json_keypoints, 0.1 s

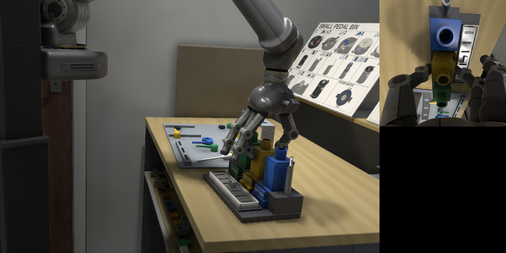R 342 -542 940, -3 1 -100, -91 41 3, 42, tips 0 -34 175, 30 95 176, 0 32 177, -30 95 176. Base. Camera -450 -1146 1234, 64 73 -24, 76 -65 6
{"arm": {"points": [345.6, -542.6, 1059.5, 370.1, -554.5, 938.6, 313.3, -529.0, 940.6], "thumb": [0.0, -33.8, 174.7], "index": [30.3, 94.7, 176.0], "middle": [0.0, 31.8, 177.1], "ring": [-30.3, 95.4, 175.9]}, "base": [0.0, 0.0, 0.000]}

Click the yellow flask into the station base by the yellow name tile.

{"arm": {"points": [345.2, -542.2, 1043.4, 362.9, -550.7, 922.7, 319.4, -531.1, 924.4], "thumb": [0.0, 3.6, 159.0], "index": [30.3, 94.8, 175.9], "middle": [0.0, -23.4, 147.5], "ring": [-30.3, 95.0, 176.1]}}
